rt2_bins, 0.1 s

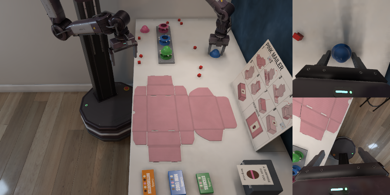R 375 2 986, 0 0 -100, 0 -100 0, 110. L 422 605 816, 0 0 -100, 64 77 0, 68. Base. Camera 1190 -346 1698, -57 33 -75, 51 86 -1

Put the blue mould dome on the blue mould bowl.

0 128 128 128 128 128 128 0 128 128 128 128 128 128 144 128 128 128
